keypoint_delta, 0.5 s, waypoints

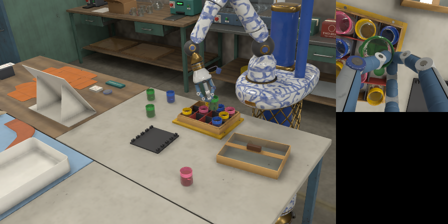R 138 722 1444, 27 91 -31, -81 4 -59, 0, tips 0 -9 146, 5 5 146, -7 4 145. Base. Camera 887, -4 47 88, 100 8 0

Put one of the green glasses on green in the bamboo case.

R499546539506501510508502507t501514493i486489490m509490493 B500500500
